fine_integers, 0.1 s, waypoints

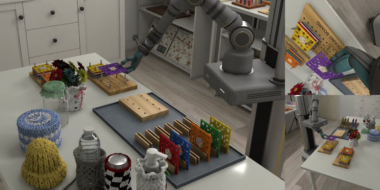R 543 -206 91, 95 31 -8, -7 -2 -100, 2, tips 12 31 104, 17 46 105, 3 47 105. Base. Camera 910 1499 828, -24 -86 -45, -97 26 1
54346,-20622,9088,-14026,10233,-9457,244,1245,3127,10433,1730,4580,10531,334,4681,10498,0,0,0

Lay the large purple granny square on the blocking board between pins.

54326,-20606,8916,-14024,10230,-9457,0,1373,3786,10231,1701,4108,10359,352,4474,10525,6,-15,0
